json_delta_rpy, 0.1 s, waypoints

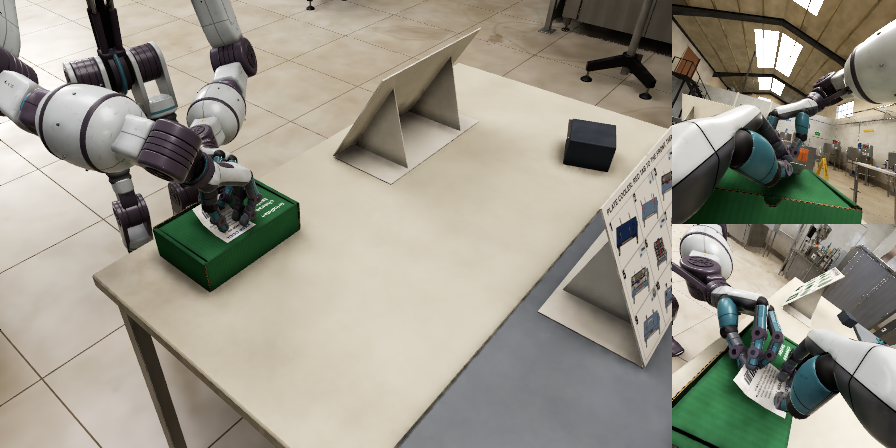R 761 -51 902, 0 -1 -100, -23 97 -1, 19, tips 21 38 153, 30 77 155, 6 77 155. L 685 -60 904, 76 -56 -34, -62 -44 -65, 0, tips 22 -50 153, 29 -64 154, 5 -72 153. Base. Camera 1611 -396 1618, -63 45 -63, 58 81 0

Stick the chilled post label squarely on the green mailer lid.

{"right": {"position": {"x": -0.3, "y": -0.3, "z": -14.3}, "rotation": {"roll": 0.2, "pitch": -0.2, "yaw": 0.0}, "grip": 0.15, "thumb": {"thumb_x": -0.1, "thumb_y": 0.5, "thumb_z": 0.1}, "index": {"index_x": 0.0, "index_y": -0.2, "index_z": 0.2}, "middle": {"middle_x": 0.0, "middle_y": 0.2, "middle_z": 0.1}}, "left": {"position": {"x": 0.5, "y": -0.3, "z": 0.8}, "rotation": {"roll": 0.2, "pitch": -0.1, "yaw": 0.6}, "thumb": {"thumb_x": 5.0, "thumb_y": -11.1, "thumb_z": -3.4}, "index": {"index_x": -0.3, "index_y": 11.9, "index_z": -5.0}, "middle": {"middle_x": 0.1, "middle_y": 1.4, "middle_z": -0.6}}, "base": {"forward": -0.1, "left": -0.1, "turn_left": 0.0}}
